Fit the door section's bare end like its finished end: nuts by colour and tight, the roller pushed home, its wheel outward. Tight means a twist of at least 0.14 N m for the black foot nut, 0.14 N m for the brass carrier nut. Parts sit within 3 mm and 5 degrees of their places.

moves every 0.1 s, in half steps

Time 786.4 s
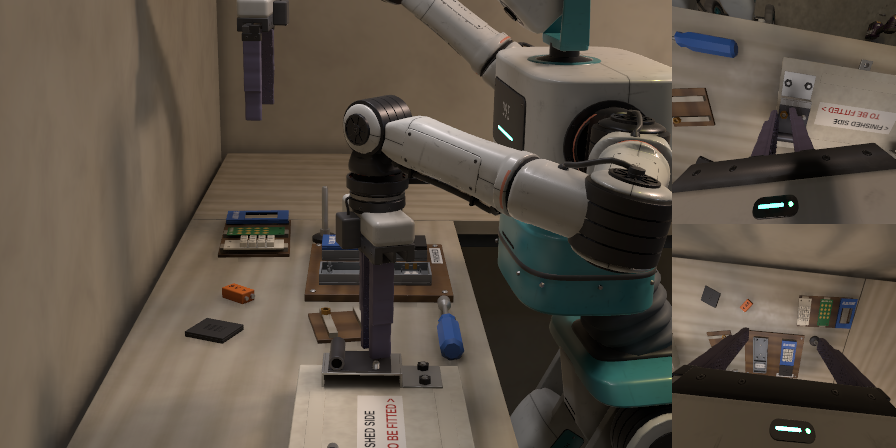C516 R469574661500600500509500600128e524525710 L509623540500600500536500407021e564569491

L500500500500388500500
L500500500500388500500e502494500
L500500500500388500500
L500500500502390500500
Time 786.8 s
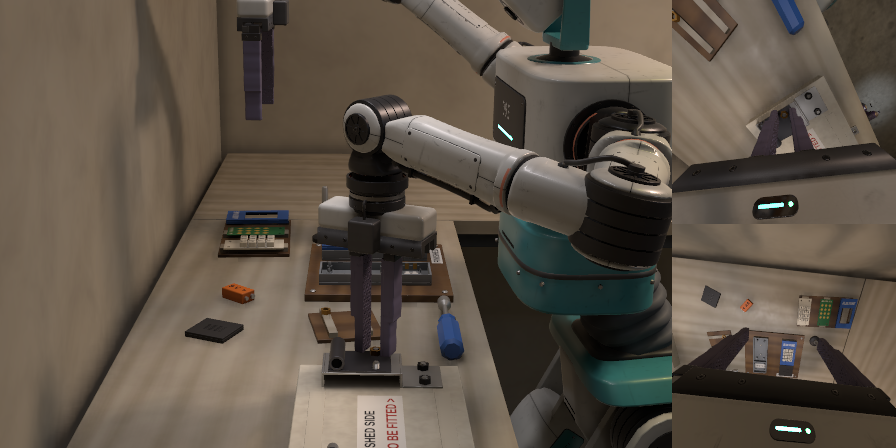C516 R469574661500600500509500600128e524524710 L509623540500600500593500464021e564569491

L500500500502390500500
L500500500500388500500
L500500500500388500500
L500500500500388500500e500494502
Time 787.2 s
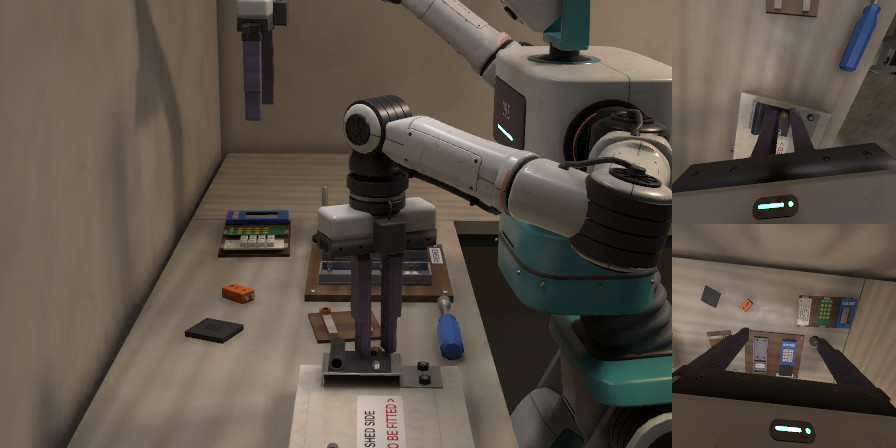C516 R469574661500600500509500600128e524524710 L509623540500600500589500545021e564569491

L500500500500388500500
L500500500500388500500
L500500500500388500500
L500500500500388500500
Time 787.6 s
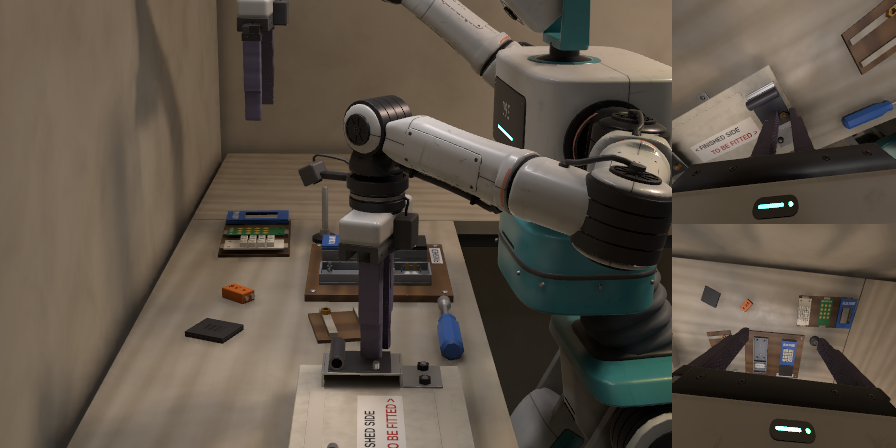C516 R469574661500600500509500600128e524524710 L509623540500600500526500596021e564569491

L500500500500390500500e502496500
L500500500500390500500
L500498500500388500500
L500500500502388500500
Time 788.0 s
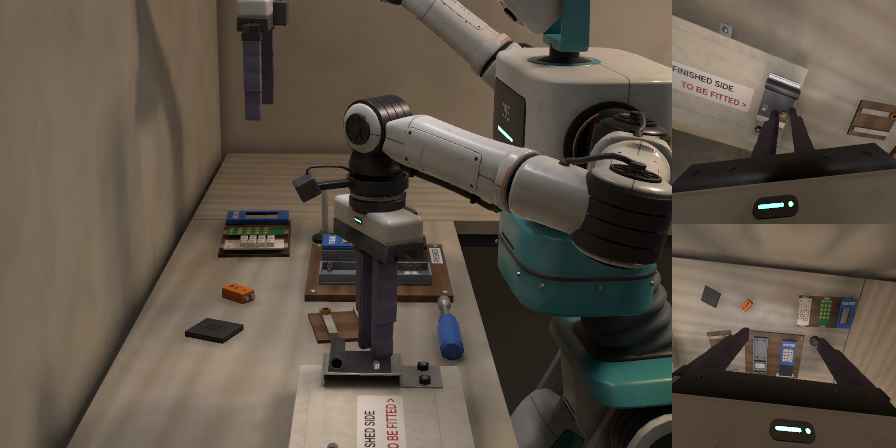C516 R469574661500600500509500600128e524525710 L509623540500600500446500584021e564568491

L500500500500388500500
L500500500500388498500e500494500
L500500500500392500500
L500500500500410500500
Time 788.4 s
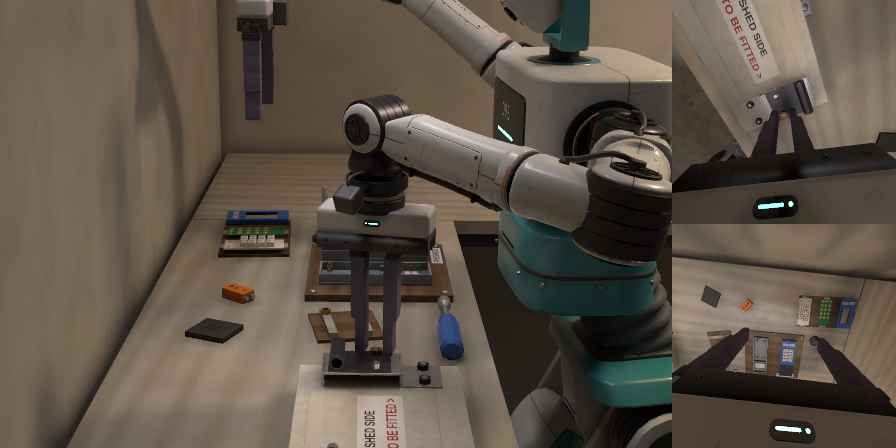C516 R469574661500600500509500600128e524525710 L509623540500600500402500518021e564568491

L500500500500434500500
L500500500500464500500
hold
hold
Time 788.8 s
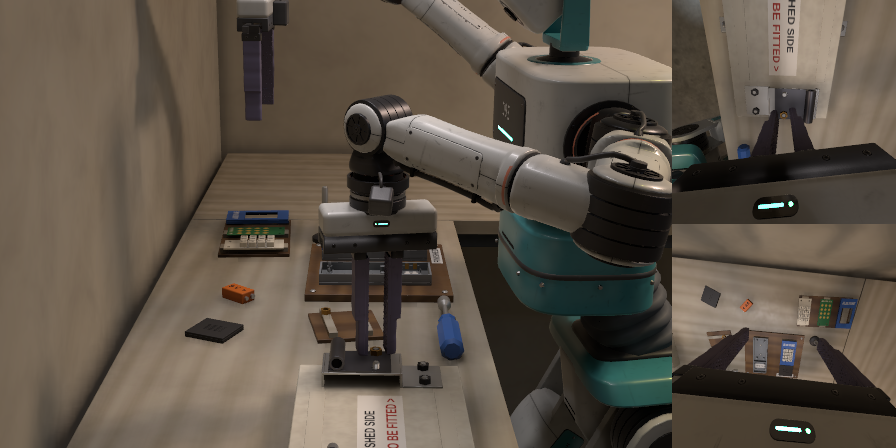C516 R469574661500600500509500600128e524525710 L509623540500600500401500486021e564568491

L500500500500500500479
hold
hold
hold
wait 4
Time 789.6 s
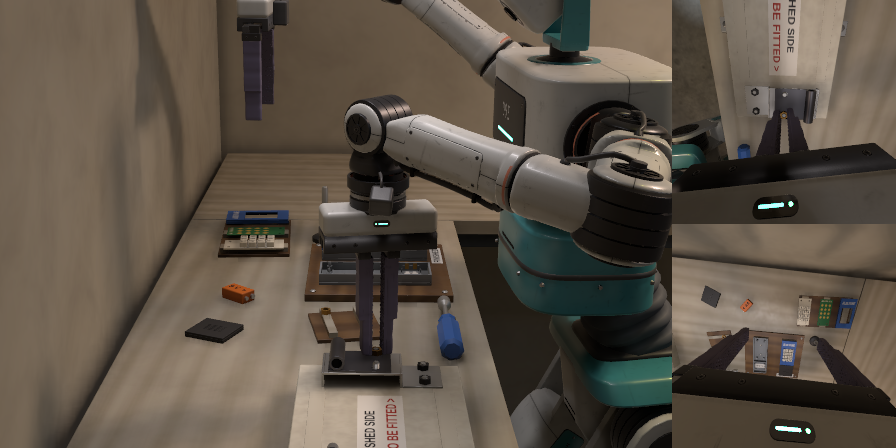C516 R469574661500600500509500600128e524525710 L509623540500600500401500486012e564568491

L500500500500548500500
L500500500500594500500
L500500500500610500500
L500500500500610500500e502496500
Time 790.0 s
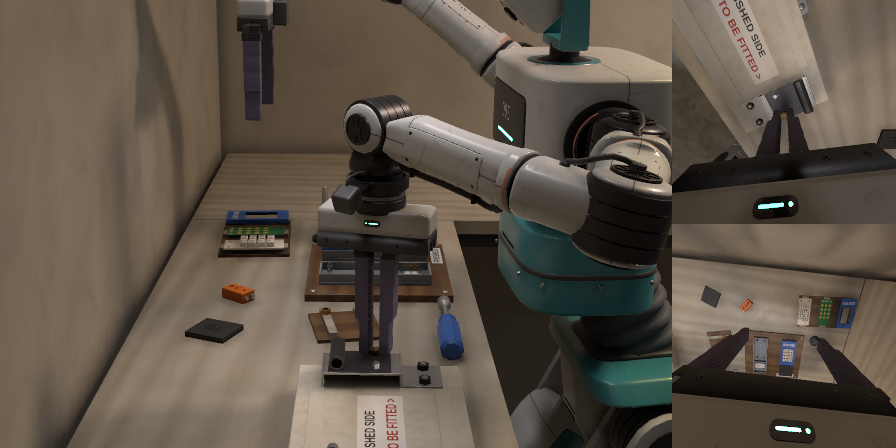C516 R469574661500600500509500600128e524525710 L509623540500600500408500540012e564568491

L500500500500612500500
L500500500500612500500
L500500500500612500500
L500500500500612500500
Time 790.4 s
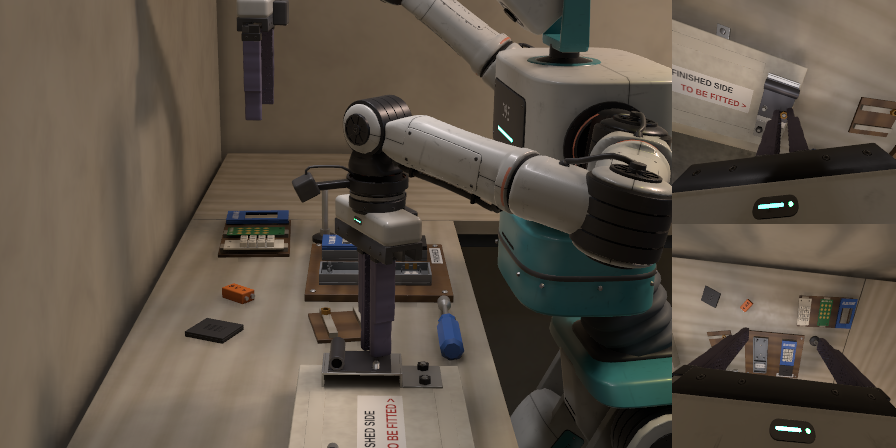C516 R469574661500600500509500600128e524525710 L509623540500600500468500595012e564568491

L500500500500612500500
L500500500500610500500e500498500
L500500500500610500500
L500500500500612502500
